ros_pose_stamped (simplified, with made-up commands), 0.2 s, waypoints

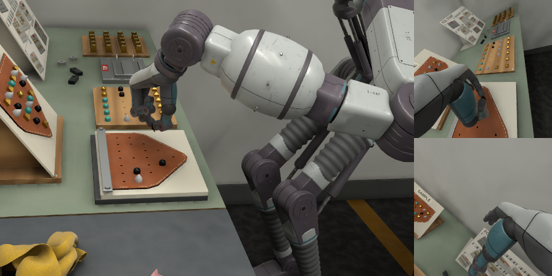R 773 -186 1200, 0 0 -100, 100 0 0, 119, tips 21 -14 152, 30 130 154, 6 130 155. L 637 274 839, -1 4 -100, -39 92 4, 0, tips 24 -43 134, 28 -70 136, 9 -56 79. Camera 1036 1355 1357, -40 -81 -42, -91 41 8
right_pose: {position: {x: 0.7726, y: -0.1860, z: 1.2002}, orientation: {x: 0.707, y: 0.707, z: 0.001, w: 0.002}}
right_gripper: {position: 0.1190}
right_thumb: {thumb_x: 0.0213, thumb_y: -0.0136, thumb_z: 0.1519}
right_index: {index_x: 0.0299, index_y: 0.1296, index_z: 0.1536}
right_middle: {middle_x: 0.0057, middle_y: 0.1302, middle_z: 0.1545}
left_pose: {position: {x: 0.6370, y: 0.2740, z: 0.8390}, orientation: {x: 0.196, y: -0.980, z: -0.021, w: 0.002}}
left_gripper: {position: 0.0000}
left_thumb: {thumb_x: 0.0240, thumb_y: -0.0429, thumb_z: 0.1337}
left_index: {index_x: 0.0280, index_y: -0.0700, index_z: 0.1360}
left_middle: {middle_x: 0.0090, middle_y: -0.0560, middle_z: 0.0788}

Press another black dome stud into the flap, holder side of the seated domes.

right_pose: {position: {x: 0.7730, y: -0.1865, z: 1.1999}, orientation: {x: 0.707, y: 0.707, z: 0.000, w: 0.000}}
left_pose: {position: {x: 0.6388, y: 0.3054, z: 0.8311}, orientation: {x: 0.196, y: -0.980, z: -0.023, w: 0.002}}
left_gripper: {position: 0.0004}
left_thumb: {thumb_x: 0.0256, thumb_y: -0.0515, thumb_z: 0.1300}
left_index: {index_x: 0.0291, index_y: -0.0619, index_z: 0.1318}
left_middle: {middle_x: 0.0090, middle_y: -0.0556, middle_z: 0.0794}
